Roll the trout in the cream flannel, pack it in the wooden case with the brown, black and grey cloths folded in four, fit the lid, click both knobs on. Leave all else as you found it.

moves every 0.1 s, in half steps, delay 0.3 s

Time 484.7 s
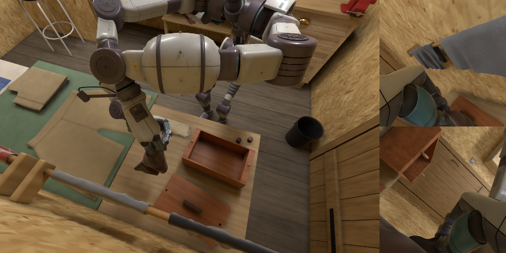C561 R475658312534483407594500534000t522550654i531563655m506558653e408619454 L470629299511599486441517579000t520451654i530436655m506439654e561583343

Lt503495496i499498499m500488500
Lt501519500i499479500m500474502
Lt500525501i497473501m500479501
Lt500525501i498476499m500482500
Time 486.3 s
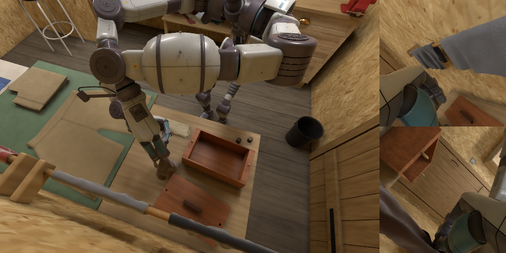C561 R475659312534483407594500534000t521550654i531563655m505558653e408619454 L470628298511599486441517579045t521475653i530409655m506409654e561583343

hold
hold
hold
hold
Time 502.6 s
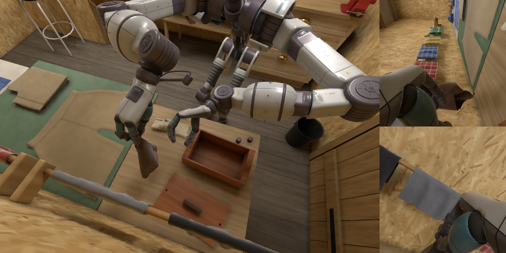C561 R459623303481594471447466422000t522550653i531564655m505558653e421613434 L488670325470542414595523478036t521470653i530414655m506413655e635615335

R506494496502514501500e520482482 L484508515480504490500
R506496496502514501500 L484506513480502490500
R508496497500512500500 L485506511482502491500
R508498497500510500500 L485510511486504492500
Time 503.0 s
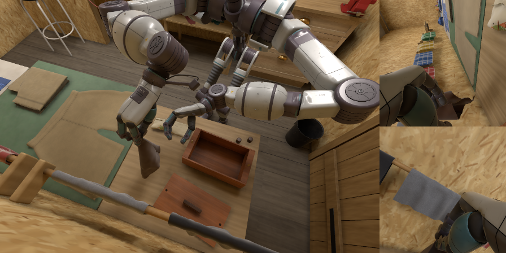C561 R461622302478594473441466427000t522550653i531564655m505558653e426610430 L485672327471532410596513474036t521470653i530414655m506413655e626614332

R506494496500510500500 L488506510485504494500
R506496496500508500500 L490504509485502494500e474494495
R505496498499508502500 L491504507489502494500
L493502506493502495500
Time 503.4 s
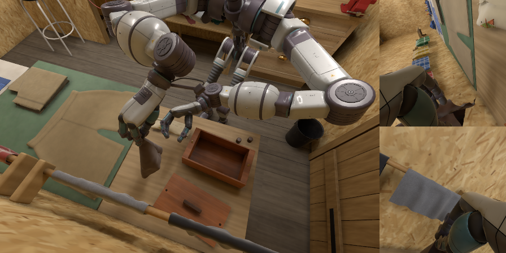C561 R462621301476594475434466433000t522550653i531564655m505557653e429609427 L481673330470521407595503470036t521470653i530414655m506413655e619614331

R502496501500502500500
L500500500
R500500500
hold
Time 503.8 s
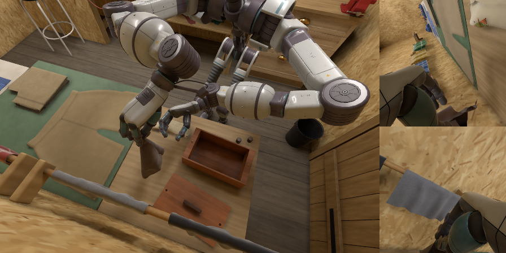C561 R463621301475594476432466435000t522550653i531564655m505557653e431608425 L480673331470518406595499469036t521470653i530414655m506413655e616613330

hold
hold
hold
hold
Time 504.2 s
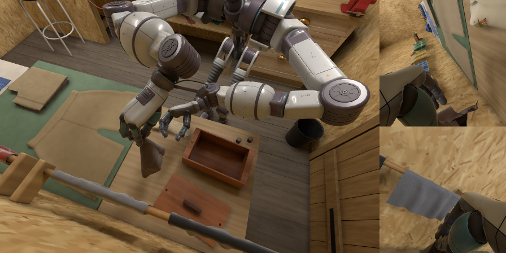C561 R463621301475594476432466435000t522550653i531564655m505557653e431608425 L480673330470518406595500469036t521470653i530414655m506413655e616613330

hold
hold
hold
hold
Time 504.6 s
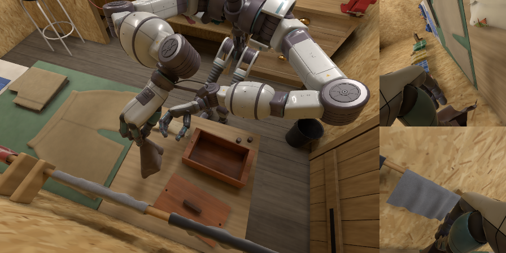C561 R463621301475594476432466435000t522550653i531564655m505557653e431608425 L480673331470518406595500469036t521470653i530414655m506413655e616613330

hold
hold
hold
hold
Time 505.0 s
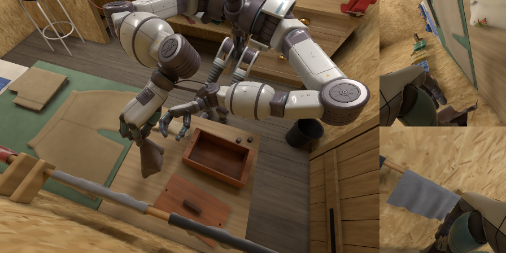C561 R463621301475594476432466435000t522550653i531564655m505557653e431608425 L480673330470518406595500469036t521470653i530414655m506413655e616613330

hold
hold
hold
L503500497t500501500i500499500m500499500
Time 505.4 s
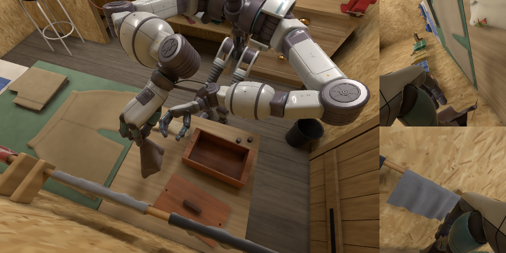C561 R463621301475594476432466435000t522550653i531564655m505557653e431608425 L480673330470518406595500469036t521470653i530414655m506413655e616613330

L506500496499502502500t500505500i500495500m500496500
L508500495499504502500t500508500i500492500m500493500
L509500493500506500500t501510500i500490500m500490500
L509500493498506499500t501511500i500489500m500489500
L510500491497506501500t500511500i500489500m500489500
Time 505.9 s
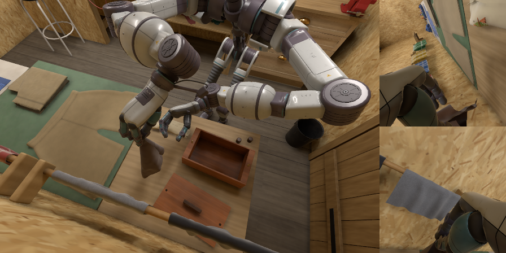C561 R463621301475594476432466435000t522550653i531564655m505557653e431608425 L481673330469517407595500468042t521473653i530411655m506411655e619614331

L510500491499506502500t500512500i500489500m500489500
L512500490499506502500t500512500i500489500m500489500
L512500490497506501500t500511500i500489500m500489500e526494505
Re499492502 L512500490498506499500t500511500i500490500m500490500e525498507
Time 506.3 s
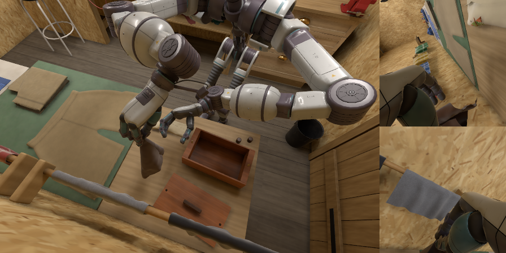C561 R463621301475594476432466435000t522550653i531564655m505557653e431608425 L483673328465516408593500464069t521486653i530397655m506397655e625615332

L513498488500506500500t500511500i500490500m500490500e533502508
L513496488499508502500t500511500i500490500m500490500
L514502490497508501500t500510499i500494500m500489500
L513498488497508501500t500507499i500494499m500492500e536520512
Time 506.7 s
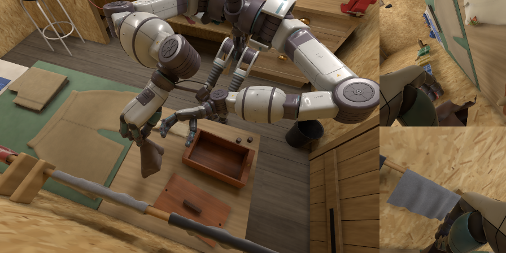C561 R463620301475594476432465435000t522550653i531564655m505557653e431607426 L486672326460515410591500460101t521503654i530381655m505381655e631614333

L513500488499508502500i500496499e540528513
L513500488499508502500e538520512
L513500488497508501500e532516512
L515500489497508501500
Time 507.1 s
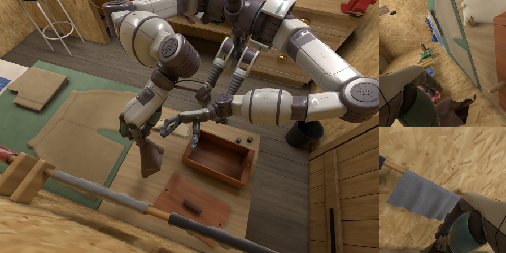C561 R463621301475594476432466435000t522550653i531564655m505557653e431607426 L488672324455513412589500455119t521513652i530373655m505371655e639618336

L512498490497506501500
L512500490497506501500
L512500490497506501500
L512500490500506500500
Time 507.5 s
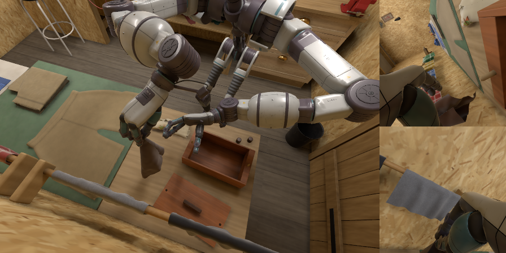C561 R463621301475594476432466435000t522550653i531564655m505557653e431607426 L491672321450512414586500450119t521513652i530371654m505370655e646621338

L511500489500506500500
L510500491497506501500
L509500493497506501500
L509500493500506500500
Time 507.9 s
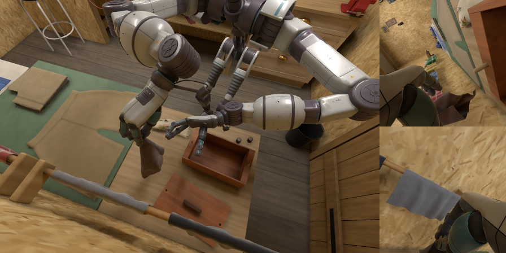C561 R463621301475594476432466435000t522550653i531564655m505557653e431607426 L493672319446511416584500446119t521513652i530371654m505370655e651622341

L507500492500504500500
L507500494499504502500
L503500497
hold
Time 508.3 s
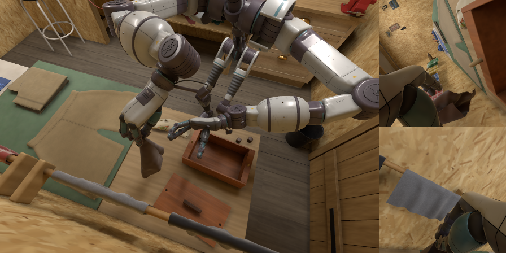C561 R463621301475594476432466435000t522550653i531564655m505557653e431607426 L495672318443510419582500443119t521513652i530371654m505370655e655624342

hold
L500500500
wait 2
L498500495
L495500492
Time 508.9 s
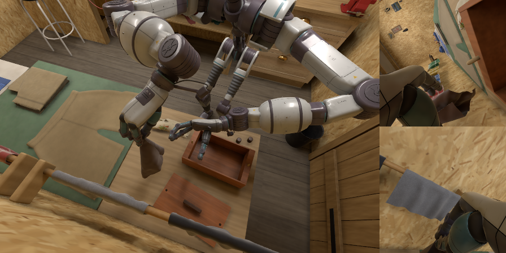C561 R463621301475594476432466435000t522550653i531564655m505557653e431607426 L496672317442509419581500441119t521513652i530371654m505370655e656625343

L492500488
L490500486
L491500484e489490494
L491500484e489490494
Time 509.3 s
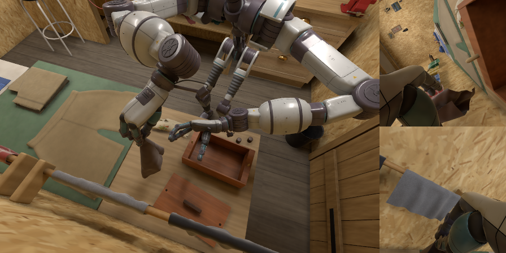C561 R463621301475594476432466435000t522550653i531564655m505557653e431607426 L495672315442509419581500441119t521513652i530371654m505370655e655625343

L489500483e489496494
L487502482e489502494
L486500482
L486500482
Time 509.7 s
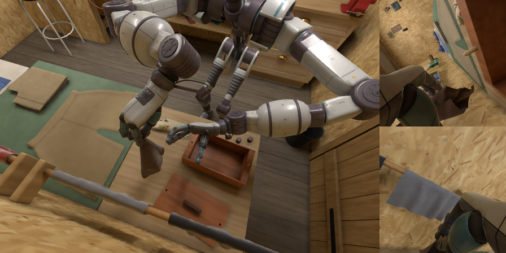C561 R463621301475594476432466435000t522550653i531564655m505557653e431607426 L492672311442509419581500441119t521513652i530371654m505370655e652624341

L485502484
L484500485
L485500484
L485500484
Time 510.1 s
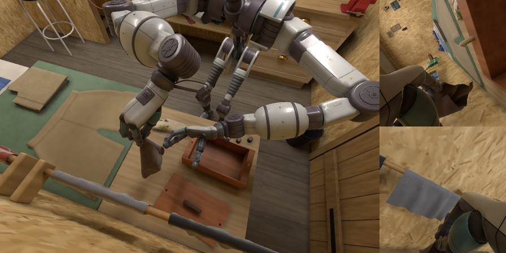C561 R463621301475594476432466435000t522550653i531564655m505557653e431607426 L490672308442509419581500441119t521513652i530371654m505370655e649625340

L486500486
L486500486
L488500487
L490500488
